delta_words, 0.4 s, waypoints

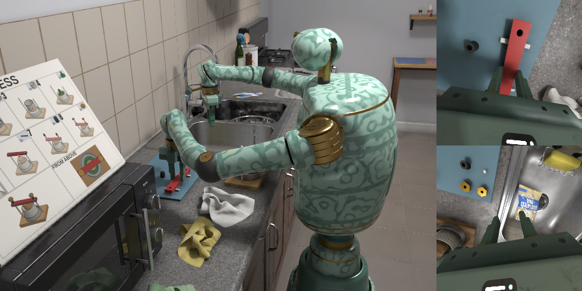R -51 589 1640, 1 100 0, -20 0 98, 41. L -171 689 1347, -1 100 0, 95 1 -31, 27. Base. Camera 726, -1 39 92, 100 4 0

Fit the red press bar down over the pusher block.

R right 0 tipaway 0 L right 1 up 19 tipaway 0 close 10 B500500500
